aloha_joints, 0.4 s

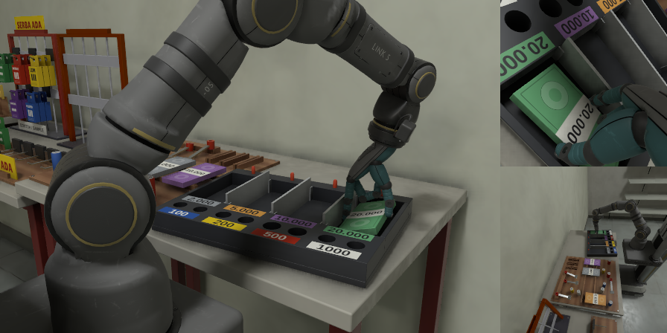R joints 35 34 19 84 3 70 -119, 478 -140 36, 8 -38 -92, -15 91 -38, 27, tips 19 24 106, 18 97 101, 5 30 60. Torso joints 442. Base. Camera -201 -401 324, 76 59 -29, 61 -79 -1
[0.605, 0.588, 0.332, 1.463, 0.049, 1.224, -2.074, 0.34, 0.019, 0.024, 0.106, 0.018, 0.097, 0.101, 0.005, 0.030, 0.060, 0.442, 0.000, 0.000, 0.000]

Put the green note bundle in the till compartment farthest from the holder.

[0.603, 0.592, 0.332, 1.469, 0.049, 1.213, -2.073, 0.15, 0.020, 0.038, 0.102, 0.018, 0.087, 0.105, 0.005, 0.030, 0.060, 0.442, 0.000, 0.000, 0.000]
